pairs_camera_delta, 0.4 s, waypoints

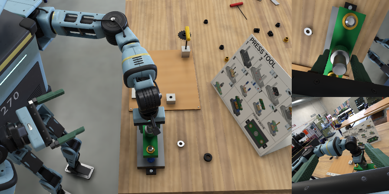R -206 39 770, 83 -41 38, 51 84 -21, 110. L 14 124 1098, 4 57 82, -100 7 0, 50. Base. Camera 1102, -3 -57 -82

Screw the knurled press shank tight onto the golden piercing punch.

R: position x=+0 y=+1 z=+0 rotation rx=+0.0 ry=+0.0 rz=+0.0 | L: position x=+0 y=+0 z=+1 rotation rx=+0.0 ry=-1.3 rz=-1.8 grip=-40 | base forward=+0 left=+0 turn_left=+0.0
